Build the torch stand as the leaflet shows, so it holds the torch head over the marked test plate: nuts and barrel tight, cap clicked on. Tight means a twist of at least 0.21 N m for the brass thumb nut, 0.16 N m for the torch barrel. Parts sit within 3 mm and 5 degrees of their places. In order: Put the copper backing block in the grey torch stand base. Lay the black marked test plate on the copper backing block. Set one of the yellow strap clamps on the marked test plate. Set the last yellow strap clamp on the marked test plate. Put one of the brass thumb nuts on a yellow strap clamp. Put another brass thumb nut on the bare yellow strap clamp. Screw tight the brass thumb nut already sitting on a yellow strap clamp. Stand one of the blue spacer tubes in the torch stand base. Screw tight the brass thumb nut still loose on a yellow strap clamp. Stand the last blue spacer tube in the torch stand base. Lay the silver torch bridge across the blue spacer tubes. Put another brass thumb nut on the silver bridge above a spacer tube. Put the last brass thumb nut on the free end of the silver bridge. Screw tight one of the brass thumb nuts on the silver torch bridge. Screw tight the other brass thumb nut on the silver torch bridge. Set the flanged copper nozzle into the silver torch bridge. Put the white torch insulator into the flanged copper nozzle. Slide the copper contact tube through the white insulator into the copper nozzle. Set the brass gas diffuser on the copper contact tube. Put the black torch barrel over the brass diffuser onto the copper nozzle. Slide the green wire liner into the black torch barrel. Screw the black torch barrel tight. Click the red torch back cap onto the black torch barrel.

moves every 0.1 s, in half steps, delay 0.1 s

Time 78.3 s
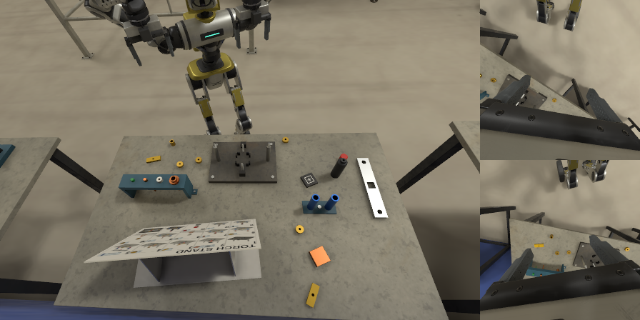C557 R420613438500600500592500539110e368581483 L508620468500600500592500538110e542579530

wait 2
Re507488514
Re511480521
R497504503e506484521
R486518507e487500515
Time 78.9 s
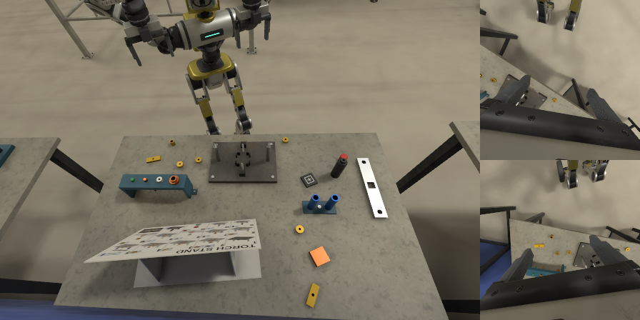C557 R420613438500600500592500539110e370579485 L508620468500600500592500538110e542579530

R472540513
R453568523
R438588531
R430600534
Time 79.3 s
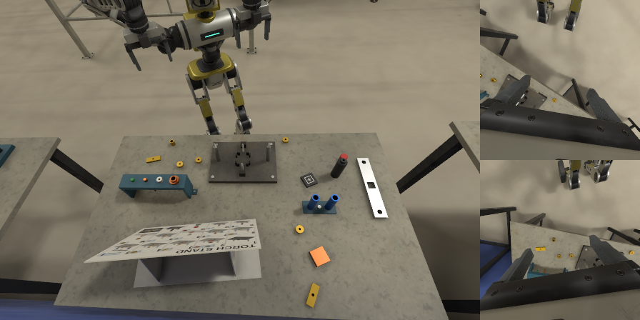C557 R414621441500600500592500539110e362582489 L508620468500600500592500538110e542579530

R427604534
R427604537
R433596534e426624512
R448574526e451608507
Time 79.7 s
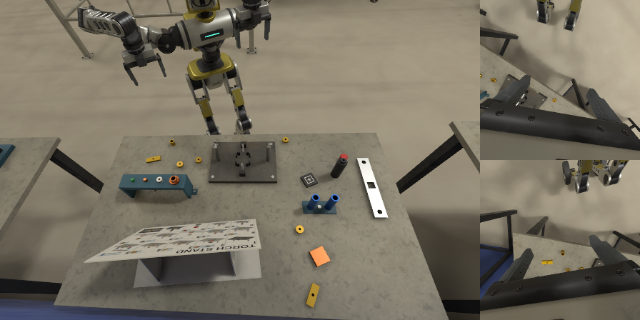C557 R401640448501600500592499539110e342603492 L508620468500600500592500538110e542579530

R464554519500502503500e470572513
R470546516e481530531
R472540513501506501500e490486547
R483528504501520501500e499470534
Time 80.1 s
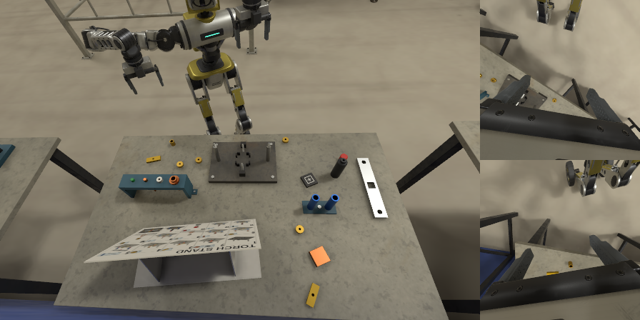C557 R390657453500600499592500538110e334619496 L508620468500600500592500538110e542579530

R502512494501532501460
R523494483500540500460
R532480475500542500460e519480461
R537474474500542500474e532438475
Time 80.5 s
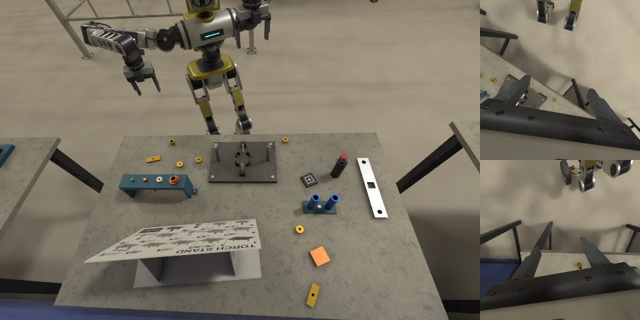C557 R389660453500600500597500523077e335616497 L508620468500600500592500539110e542579530

R546472469500550500500e546412482
R561474458499568499500e566404470
R572478452499578499500e577412461
R561488458499564499500
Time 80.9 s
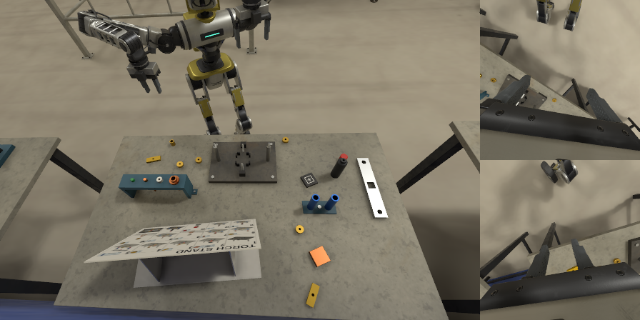C557 R398655447500600500599501486044e345599491 L508620468500600500592500538110e542579530

R541494472499542499500
R518498486499520499500
hold
hold
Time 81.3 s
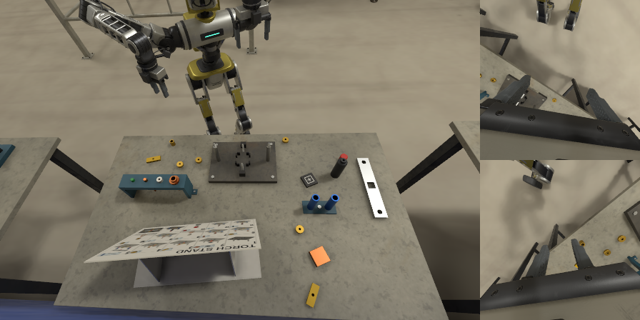C557 R410653439499600500585501447044e356590486 L508620468500600500592500538110e542579530

hold
hold
hold
R499500501500502500500
R494498500
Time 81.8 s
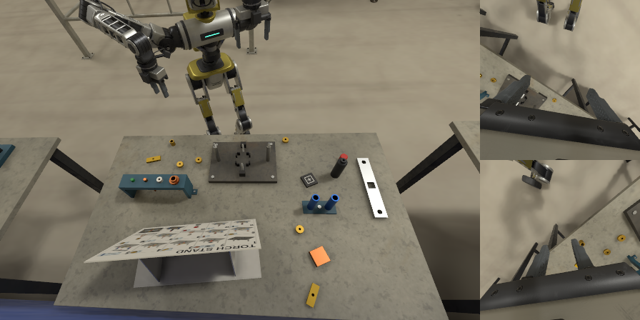C557 R409653439500600500585500447044e355590486 L508620468500600500592500538110e542579530

R490496499499504499500
R486496498500506497500
R480496498500508497500e485506514
R476496497498510496500e484506518
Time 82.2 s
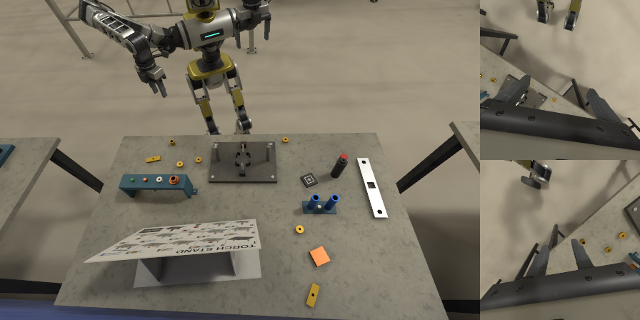C557 R408652439501600500583499445044e354591487 L508620468500600500592500538110e542579530

R472494499498510496500e479510521
R469494502498512496500e476516521
R467496501500512494500e474518523
R466500502499514492500e473522524
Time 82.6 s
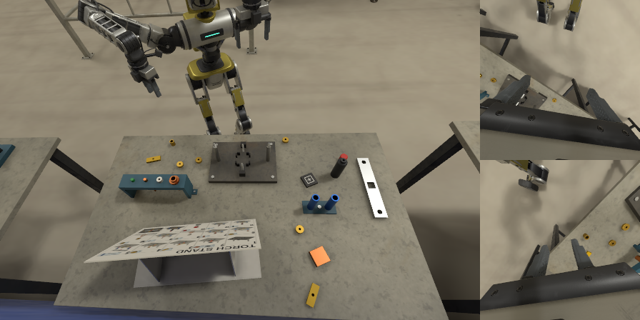C557 R402651439504600498579496438044e349593491 L508620468500600500592500538110e542579530

R465500504499514492500
R466502505499514492500
R466506505501514490500
R471510506502512489500
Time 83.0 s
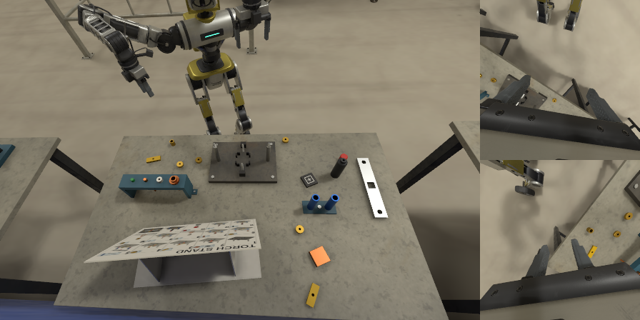C557 R394651439510599497572490431044e343599497 L508620468500600500592500538110e542579530

R475512507503510487500e473542516
R479514508505510488500e474548512
R483518507506508487500e475550510
R489520506505506486500e479552506
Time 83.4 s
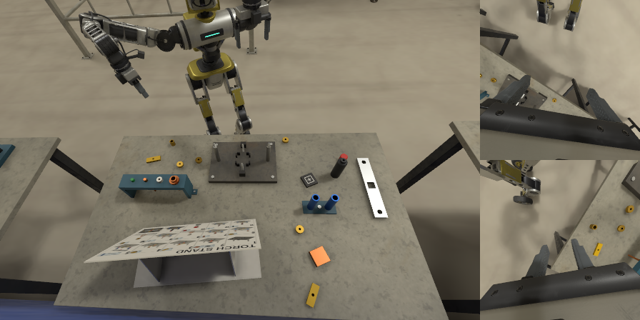C557 R389653441520598498564486425044e337608501 L508620468500600500592500538110e542579530

R498522506506504487500e482554500
R506522505506502487500e487554491
R513522503505498488500e491552486
R519520503506496490500e494552479
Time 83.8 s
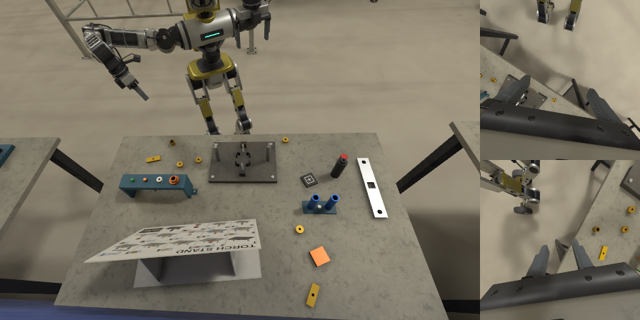C557 R388657442529596501560482422044e333620501 L508620468500600500592500539110e542579530

R524518503505494491500e498550475
R527516500504492493500e503540473
R531514501504490496500e506536466
R534510501505488497500e510532458
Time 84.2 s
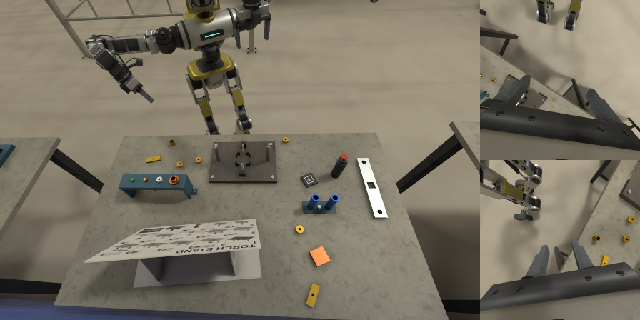C557 R392661442536593505562480424044e332630496 L508620468500600500592500538110e542579530

R535504499501486499500e512522460
R534502498501486501500e516516461
R534500498499486504500e517510459
R532496497498486506500e519506461
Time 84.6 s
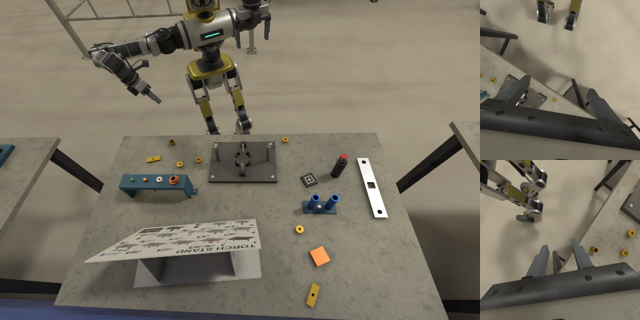C557 R400663442536592512569482430044e335635488 L508620468500600500592500538110e542579530

R528494498496488507500e522502463
R525492498496488510500e519488466 Le503500500
R521490497495488512500e522480469
R521484494494488513500e522474469 Le500502500
